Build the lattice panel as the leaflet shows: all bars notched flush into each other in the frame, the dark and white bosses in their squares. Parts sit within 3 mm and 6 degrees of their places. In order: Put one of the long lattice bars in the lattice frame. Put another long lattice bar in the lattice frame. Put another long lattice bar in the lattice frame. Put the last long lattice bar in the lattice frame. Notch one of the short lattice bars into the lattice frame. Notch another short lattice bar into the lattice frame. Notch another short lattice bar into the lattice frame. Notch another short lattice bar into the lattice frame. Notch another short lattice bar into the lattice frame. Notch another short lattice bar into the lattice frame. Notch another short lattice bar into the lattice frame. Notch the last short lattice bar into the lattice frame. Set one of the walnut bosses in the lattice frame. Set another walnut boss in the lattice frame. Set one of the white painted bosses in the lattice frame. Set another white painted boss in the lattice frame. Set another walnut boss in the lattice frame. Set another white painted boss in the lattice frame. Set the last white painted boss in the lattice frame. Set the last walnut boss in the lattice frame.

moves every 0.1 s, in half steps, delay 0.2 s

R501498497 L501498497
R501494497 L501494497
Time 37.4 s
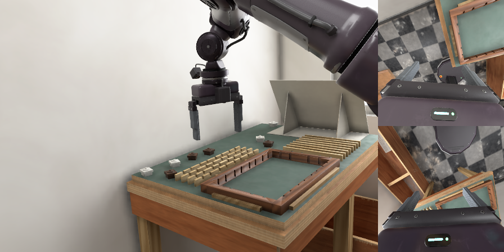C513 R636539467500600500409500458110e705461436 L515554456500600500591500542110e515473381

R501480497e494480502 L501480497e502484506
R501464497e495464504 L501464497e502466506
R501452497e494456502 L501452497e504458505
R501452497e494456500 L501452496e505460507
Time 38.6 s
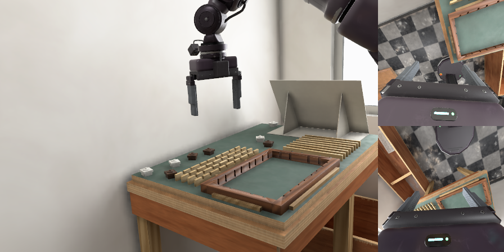C513 R636524467500600500409500458110e705445436 L515539456500600500591500542110e515457381

B501500502
B506498514
B514494531
B522492547
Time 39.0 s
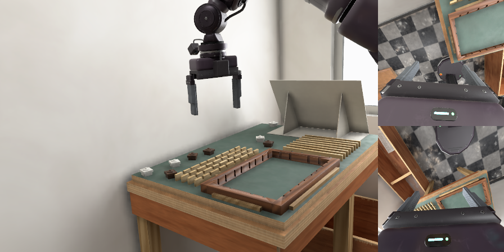C513 R635524468500600500410500457110e705445436 L515539455500600500591500543110e515457381

B526491554
B526491553
B521493544
B513496529
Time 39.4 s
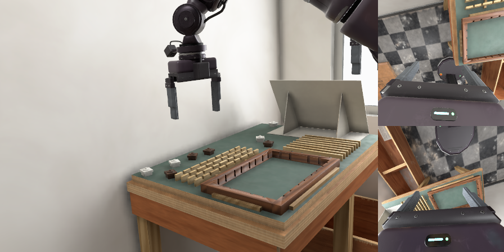C513 R618524479500600500417500445110e693445455 L500539449500600500583500555110e512458376

B505498512
B503497510
B506492522
B513486538
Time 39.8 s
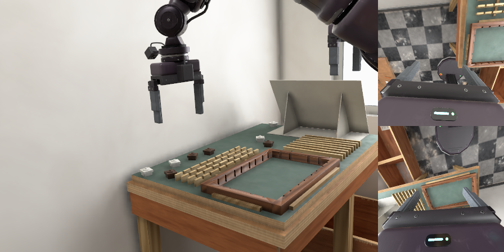C513 R608524482500600500421500438110e683445467 L493539444500600500579500561110e510457371

B519482550
B523479559
B525476566
B527475571
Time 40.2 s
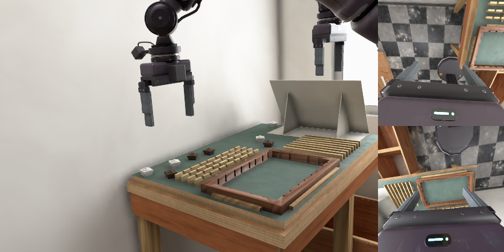C513 R595524488500600500429500429110e673445480 L486539436500600500571500571110e512457367

B526476572
B525477568
B523479562
B520482553
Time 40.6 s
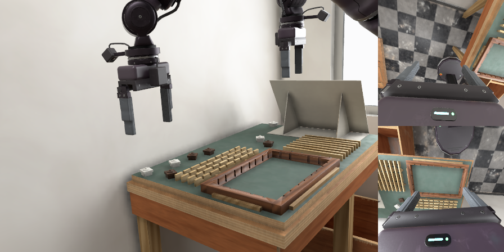C513 R572524495500600500447500415110e650445504 L477539421500600500554500584110e516457358

B515486542
B510490529
B505495515
hold
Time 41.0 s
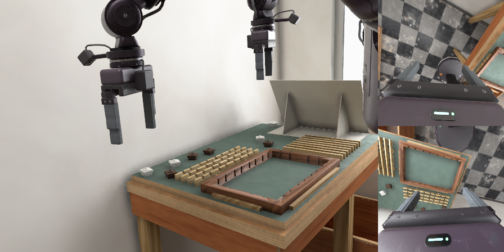C513 R554524497500600500460500408110e628445518 L471539409500600500540500592110e521457353

hold
hold
hold
hold
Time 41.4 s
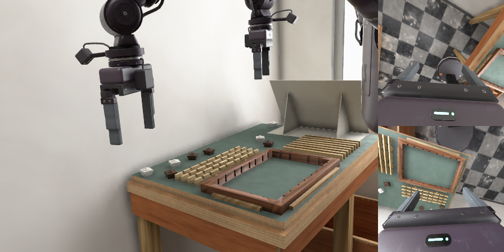C513 R553523496500600500461500408110e625445520 L472538407500600500539500592110e522457351

hold
hold
hold
R517512507500500500460 L504502488500498500500
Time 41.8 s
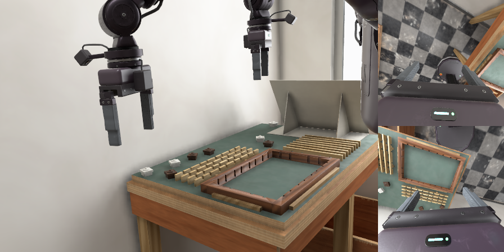C513 R552524497500600500461500408110e625445520 L471539407500600500539500592110e522457352

R530530519500500500460 L506510475500494500500
R542552529500500500460e530524523 L507518461500492500500
R551568535e538528523 L506522451500488500500
R553576536500500500460e535540528 L507530442500486500500
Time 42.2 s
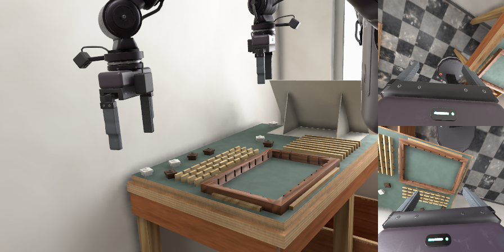C513 R557528500500600500461500408106e627448522 L472541403500600500536500593110e522458349

R553580534500500500460 L507536438500486500500
R550584533500500500460e531544527 L507538438500484500500
R550584533502500499466e528536520 L507538438500484500500
R550584533e527544522 L507538438500486500500
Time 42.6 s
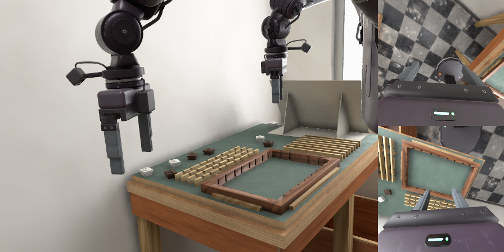C513 R568546508500600499461499408048e636457529 L473548391500600500526500597110e523462339

R550584533e532556525 L507538438500486500500
R551584535501500502500e536560517 L507532442500486500500
R551584537e535550509 L507524449500488500500
R554582538e532532501 L507518459498490501500
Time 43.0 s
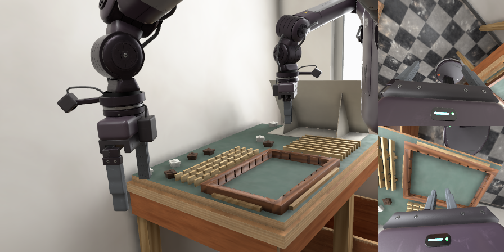C513 R578566515500600499462500408022e644468534 L474557377501600500515500599110e525468328

R558578538e521512494 L505512473498494501500
R558572537 L503504486
R549560536502498499500
R510536528502488499500
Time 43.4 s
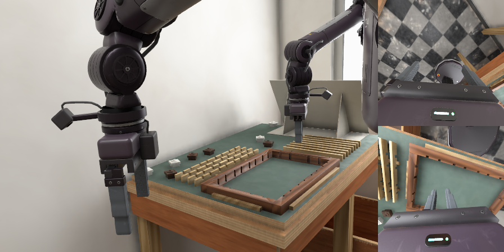C513 R590584524500600500462500408022e652475534 L475560370501600500509500600110e528471321

R468512518500478500500
R451502511500474500500
R451500511500474500500 L501500497
R459498510500476500500
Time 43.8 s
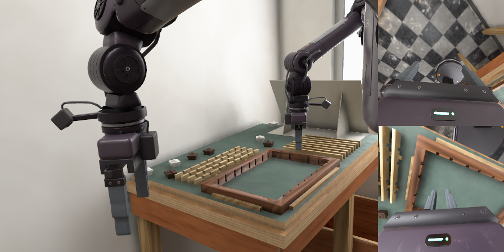C513 R588591530500600500473500404022e651479536 L475560370500600500509500600110e528471321

R473498508500482500500e501626502
R481500505500488500500e489584500
R480498503502488499500e478542504
R480498503502488499500e477518506
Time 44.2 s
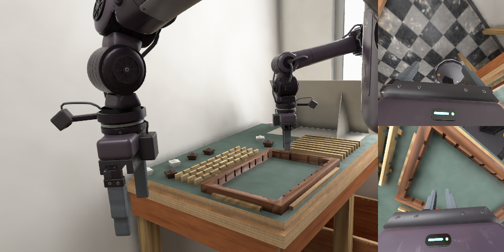C513 R580591532500600499488499401022e651503539 L475560370500600500509500600110e528471321

R478498504501488502500e477506506
R474500505501488502500e475506507
R469498507500484500500e463506509
R467498508500480500500e458504509 L502498499
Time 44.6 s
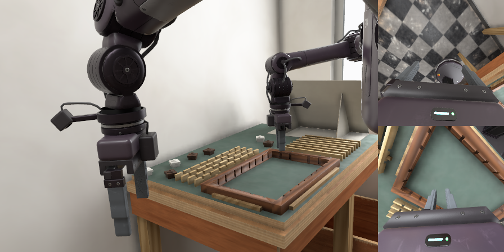C513 R575591533500600500498500400022e647508540 L475560369501600500509500600110e528471321

R463498509500480500500e458500509
R453500511500474500500e448504508
R440498515501468502500e434506507
R438500516503466501500e436506504
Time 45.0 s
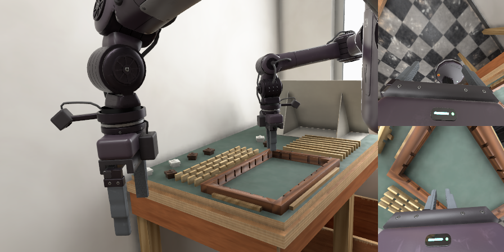C513 R566591535500600499513499401022e639508541 L475560369500600500509500600110e528471321

R438500516502466499500e432504501
R437502514500466500500e432496499
R437504514501468502500e433492497
R437506514501468502500e430486493
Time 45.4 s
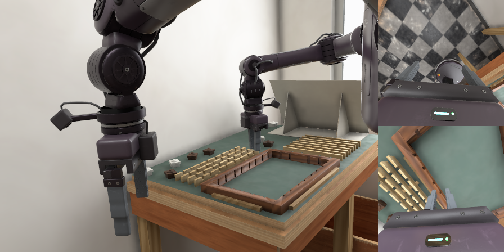C513 R552591539501600500539500408022e625509542 L475560369500600500509500600110e528471321

R439510513500466500500e424482489
R442516515500466500500e431486485
R449522512501470502500e434492483
R467524508501476502500e450496486
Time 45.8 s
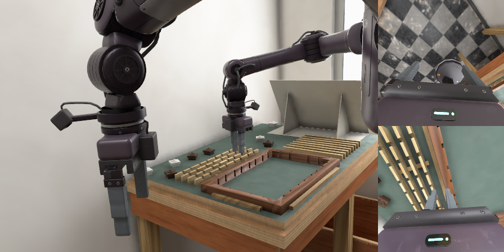C513 R538594542501600500561499421022e610506541 L475560369500600500509500600110e528471321

R484522504501482502500e469498490
R498512501e483502495
R502502499e495504498
R504500499500500500500
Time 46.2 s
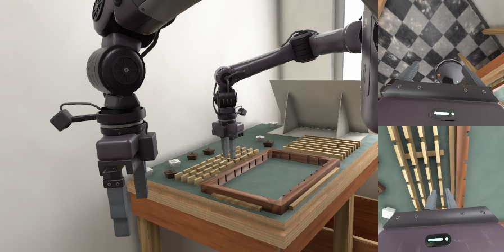C513 R531599544500600500573500432022e601504538 L475560369501600500509500600110e528471321

hold
hold
R502498499
R504498499 L504498499
R504496499
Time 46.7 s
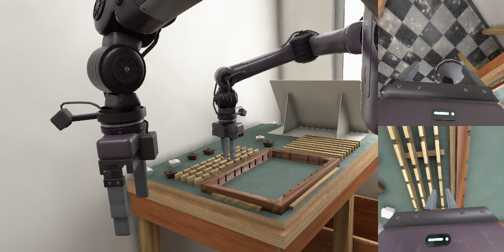C513 R531599544500600500573500432022e600505538 L475560369501600500509500600110e528472321

L503498497
hold
hold
hold
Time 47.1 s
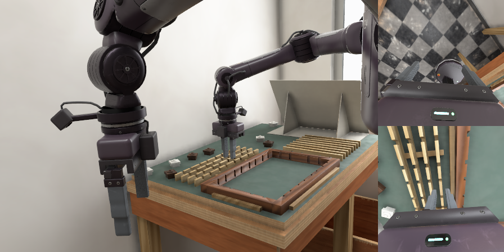C513 R531599544500600500573500432022e601505538 L475560369500600500509500600110e528472321

R504518499
R504538499
R504540499
R502532499
R502518499
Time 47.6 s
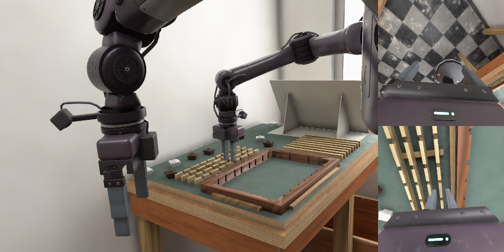C513 R531603543500600500573500432022e600506538 L475560369500600500509500600110e528472321

hold
hold
R504498499500500500478
hold
hold
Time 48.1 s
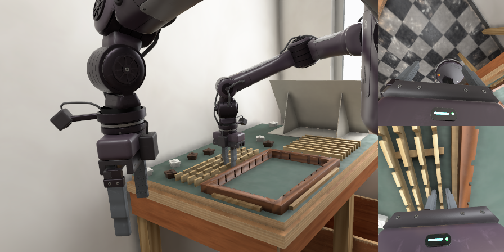C513 R531608543500600500573500432022e599508537 L475560369500600500509500600110e528472321

R502498499
hold
hold
R502496499
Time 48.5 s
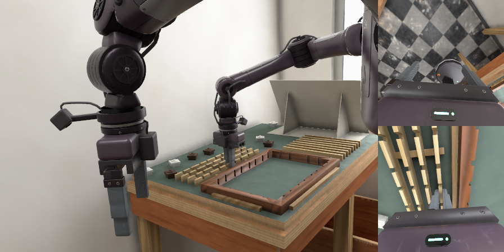C513 R531608544500600500573500432007e599508537 L475560369501600500509500600110e528472321

R502488499
R502476499
R502460499
R505452496
R518454485497500497500e506474504
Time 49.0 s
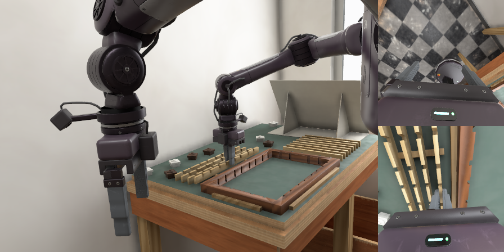C513 R531604544500600500573500432007e600507537 L475560369501600500509500600110e528472321

R532464471493500492500e507470502
R548476457492500490500e512468504
R561488444490500489500e515472505 Le495494508
R564502443489500487500e514484503
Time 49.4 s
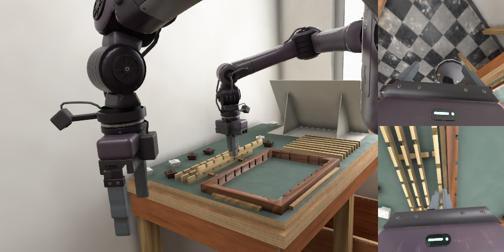C513 R536595539503600497573495432007e603502539 L475560369500600500509500600110e528471321

R558512449489500487500e508498505
R540518464490500491500e501506502
R524520479494500494500
R512514491
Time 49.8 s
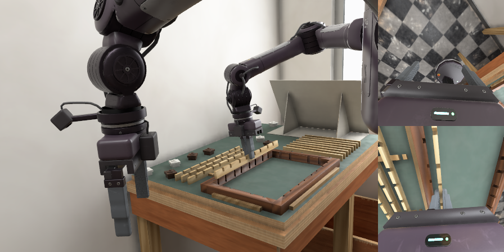C513 R548597528512599489572484433007e607498540 L475560369500600500509500600110e528471321

hold
hold
hold
R502506499
R502514499
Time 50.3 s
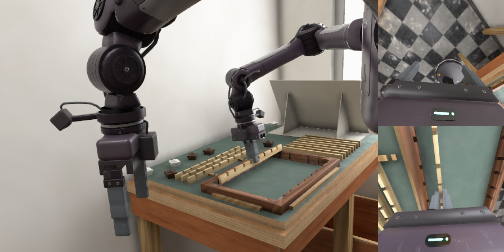C513 R550599526514598487572481433007e607499540 L475560369501600500509500600110e528471321

R499510496
R496502495
R497502499503500501500
R499502503504500505500
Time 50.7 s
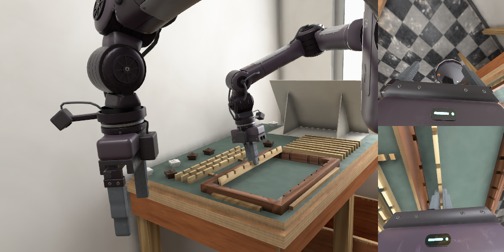C513 R550601526514598487572481433007e607500540 L475560369500600500509500600110e528471321

R503504501510500511500
R504504499516500515500
R506504498514500516500
R504504499512500515500
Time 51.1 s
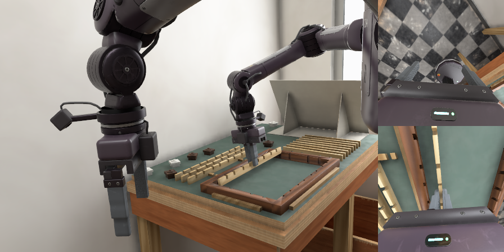C513 R550602526510599491573487433007e609500541 L475560369501600500509500600110e528471321

R502502499507500508500
R502500499
hold
hold
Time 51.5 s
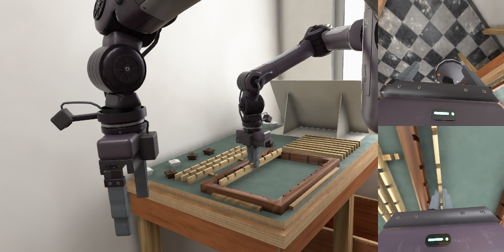C513 R550603526500600500573500432007e614501542 L475560369500600500509500600110e528471321

R502506499
R504514499
R504518499
R502516499
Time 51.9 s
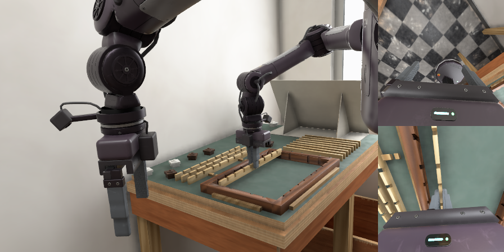C513 R550604526500600500573500432007e614501542 L475560369501600500509500600110e528471321

R502510499
hold
hold
hold
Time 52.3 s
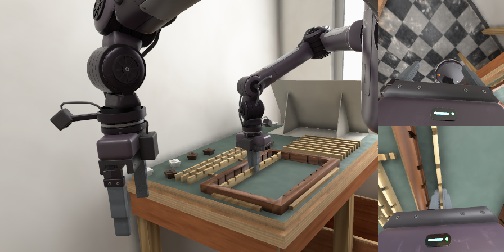C513 R550607526500600500573500432007e613502542 L475560369500600500509500600110e528471321

R502502499500500500515
hold
hold
hold
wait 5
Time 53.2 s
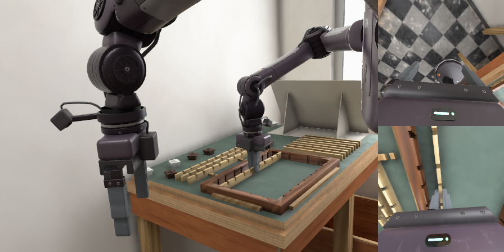C513 R550607526500600500573500432007e613502542 L475560369500600500509500600110e528471321

hold
R504494499
R504476499
R500458500
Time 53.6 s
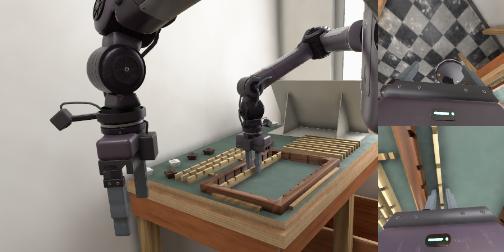C513 R550607526500600500573500432022e613502542 L475560369501600500509500600110e528471321

R491450510
R480452520
R460462538e471484496
R444472550e452484492
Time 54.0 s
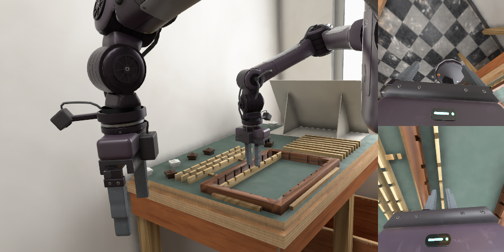C513 R549600527500600500573500432022e615500542 L475560369500600500509500600110e528471321

R437484557e440492486
R438496558e437498484
R443510554e434506481
R449518548e434514475
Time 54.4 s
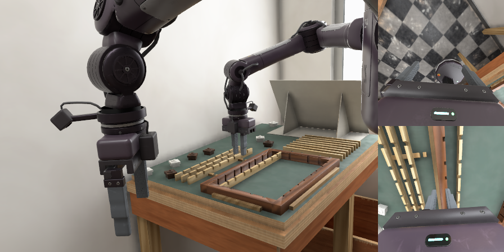C513 R538594537500600500573500432022e606497540 L475560369500600500509500600110e528471321

R465522534e447516477
R481522519
R495514508501500502500
hold
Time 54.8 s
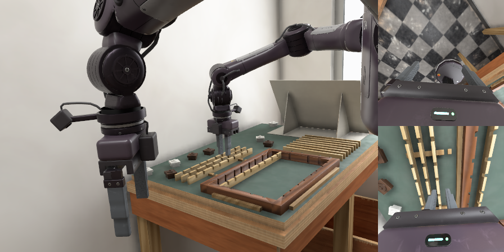C513 R526597547501600500573499432022e594499535 L475560369501600500509500600110e528471321

R502498499
hold
R502502499
R504516499
